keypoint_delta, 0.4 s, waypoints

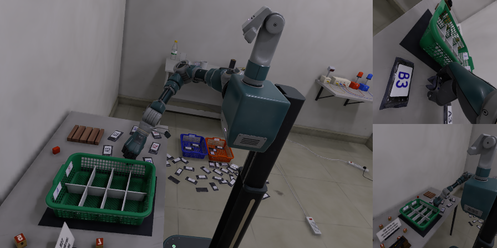R -101 765 922, -30 95 5, -17 0 -99, 17, tips 15 24 124, 15 69 125, 6 44 67, -10 42 60, -21 40 54. Base. Camera 784, 10 49 87, 98 -21 0

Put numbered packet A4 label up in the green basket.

R499494500502501504501501495t500499500i500500501m500500505r500499503l500499503
